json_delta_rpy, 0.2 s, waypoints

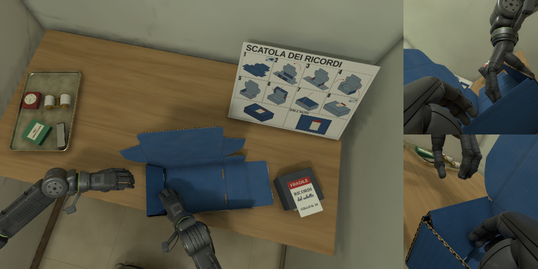R 538 -76 827, 1 31 -95, 76 61 20, 70, tips 13 -2 104, 18 81 105, 4 81 105, -11 82 102, -23 82 89. L 559 60 881, 15 -49 -86, -36 78 -51, 29, tips 12 -19 105, 17 -61 105, 3 -60 105, -10 -61 103, -23 -63 92. Base. Camera 495 -219 1769, 32 10 -94, 27 -96 -1

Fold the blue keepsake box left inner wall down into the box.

{"right": {"position": {"x": 0.0, "y": 0.5, "z": -0.6}, "rotation": {"roll": -0.1, "pitch": 0.1, "yaw": 0.1}, "grip": 0.86, "thumb": {"thumb_x": -0.1, "thumb_y": 0.2, "thumb_z": 0.0}, "index": {"index_x": 0.7, "index_y": -0.7, "index_z": 0.4}, "middle": {"middle_x": 0.0, "middle_y": 0.3, "middle_z": 0.8}, "ring": {"ring_x": 0.0, "ring_y": -0.1, "ring_z": 0.0}, "little": {"little_x": 0.0, "little_y": 0.1, "little_z": 0.0}}, "left": {"position": {"x": -1.9, "y": -1.1, "z": 1.5}, "rotation": {"roll": 1.6, "pitch": -2.6, "yaw": -2.0}, "grip": 0.38, "thumb": {"thumb_x": -0.3, "thumb_y": 1.8, "thumb_z": 0.4}, "index": {"index_x": 0.0, "index_y": 0.6, "index_z": 0.0}, "middle": {"middle_x": 0.0, "middle_y": -0.4, "middle_z": 0.2}, "ring": {"ring_x": 0.0, "ring_y": 0.1, "ring_z": 0.0}, "little": {"little_x": -0.1, "little_y": 0.2, "little_z": 0.0}}}
